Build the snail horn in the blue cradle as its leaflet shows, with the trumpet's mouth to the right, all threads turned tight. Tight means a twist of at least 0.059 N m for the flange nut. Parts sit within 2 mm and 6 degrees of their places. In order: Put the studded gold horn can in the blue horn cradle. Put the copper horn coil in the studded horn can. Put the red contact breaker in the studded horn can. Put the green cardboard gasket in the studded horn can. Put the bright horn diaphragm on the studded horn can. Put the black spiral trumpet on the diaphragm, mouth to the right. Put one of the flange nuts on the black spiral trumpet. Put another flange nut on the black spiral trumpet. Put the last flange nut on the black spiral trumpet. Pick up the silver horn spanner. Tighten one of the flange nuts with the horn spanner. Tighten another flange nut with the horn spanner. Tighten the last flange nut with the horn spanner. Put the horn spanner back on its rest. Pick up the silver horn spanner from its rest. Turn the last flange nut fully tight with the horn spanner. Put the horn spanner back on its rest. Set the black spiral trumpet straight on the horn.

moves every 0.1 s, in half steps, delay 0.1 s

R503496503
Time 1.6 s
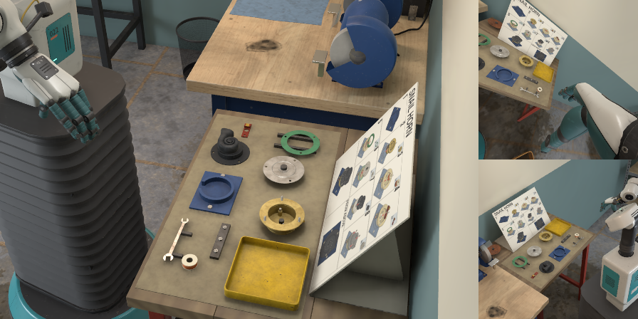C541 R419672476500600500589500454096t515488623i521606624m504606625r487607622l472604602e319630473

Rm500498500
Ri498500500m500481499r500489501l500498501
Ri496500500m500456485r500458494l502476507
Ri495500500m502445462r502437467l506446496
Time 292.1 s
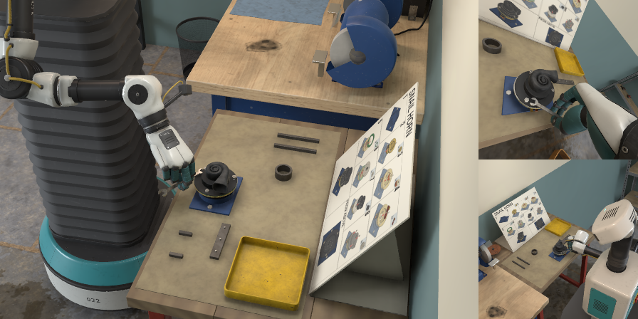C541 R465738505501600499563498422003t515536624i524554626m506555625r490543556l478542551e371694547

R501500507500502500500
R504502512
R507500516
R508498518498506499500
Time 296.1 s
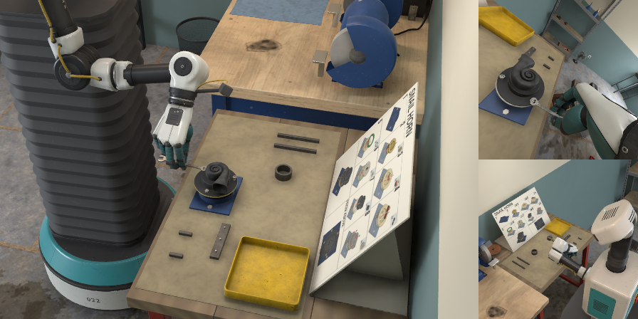C541 R464738523501600498462498408003t515536624i524554626m506555625r490543556l478542551e399705577

R476494443500408500500
R492494423500378500500
R513494425500374500500
R528494440500388500500
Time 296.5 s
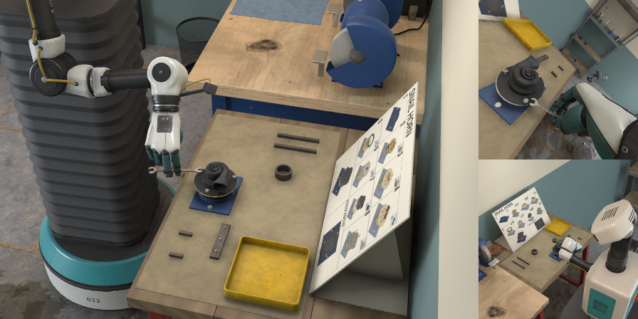C541 R460738514501600498506498400003t515536625i524554626m506555625r490543556l478542551e382704566

R535494460499410497500
R526494483499446497500
R513494494
hold
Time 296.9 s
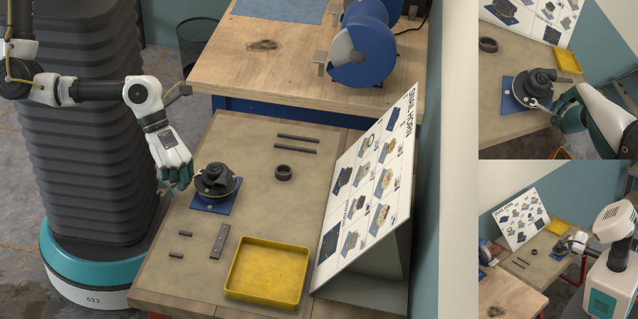C541 R465738505502600499563498423003t515536625i524554626m506555625r490543556l478542551e371694547

Rt501510497
hold
hold
hold
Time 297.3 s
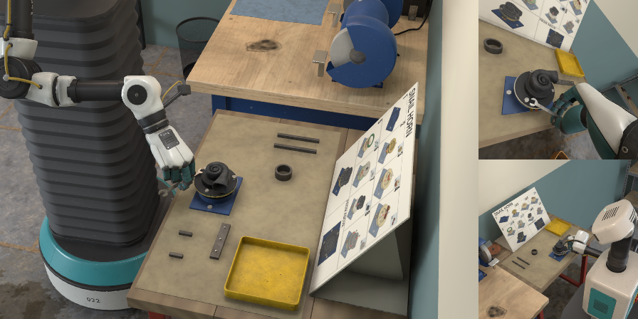C541 R465738505502600499564498423003t515536624i524554626m506555625r490543556l478542551e371694547

R502498501502498501500
R504498501504496500500
R507498505
R507500509
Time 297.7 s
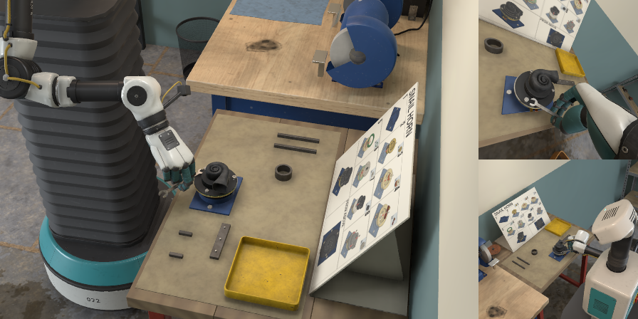C541 R465738505502600500565499424003t515536624i524554626m506555625r490543556l478542551e371693546

R509500515
R507498516500506500500
R496498526500536500500
R481498536500568500500
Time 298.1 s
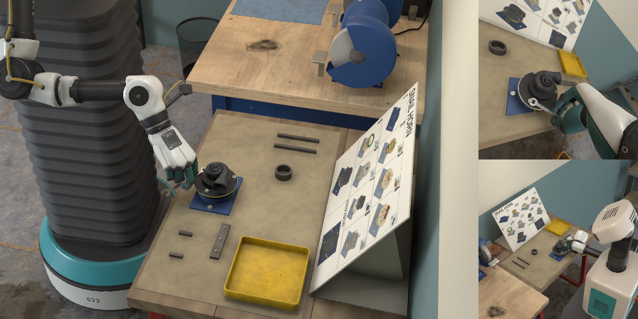C541 R467738507502600501563499422003t515536624i524554626m506555625r490543556l478542551e373696550

R478498545500590500500
R482496549499596502500
R492498553501600503500
R500498554501598503500m500496499
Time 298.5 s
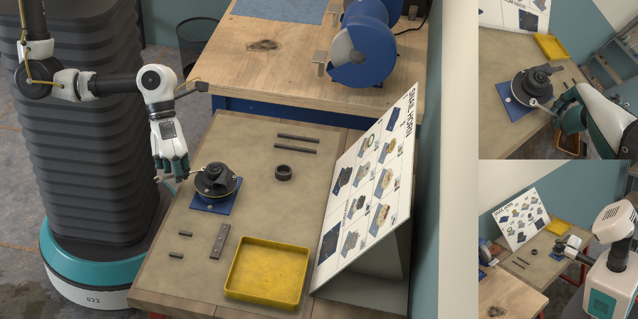C541 R463738515503600500512500401003t515536624i524554626m506555625r490543556l478542551e386704568

R509498553500598500500
R513496548499592502500
R501494535499560502500
R484492513499516502500
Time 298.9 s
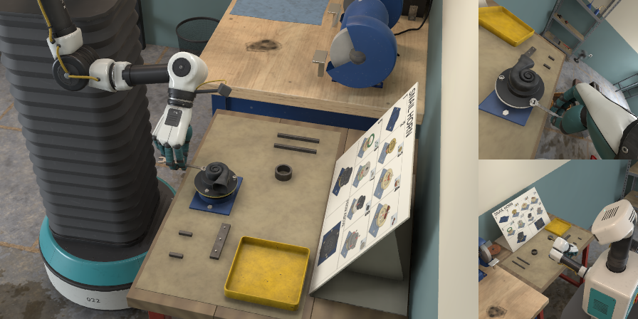C541 R464738523503600499458500409003t515536624i524554626m506555625r490543556l478542551e400704577

R469496477500454500500
R469496444500408500500
R483494424500380500500
R504494422500374500500
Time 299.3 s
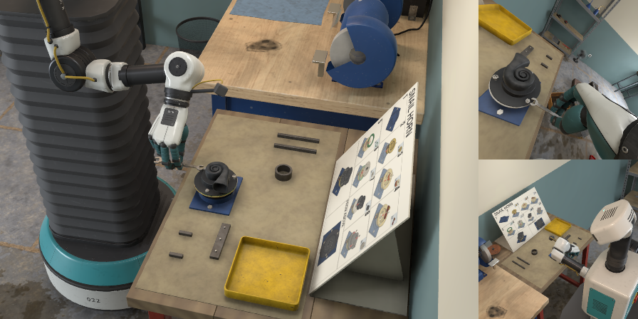C541 R460738521502600499474500404003t515536624i524554626m506555626r490543556l478542551e392705573

R521494437498388499500
R529494456498410499500
R523494479499446497500
R514494493501476498500
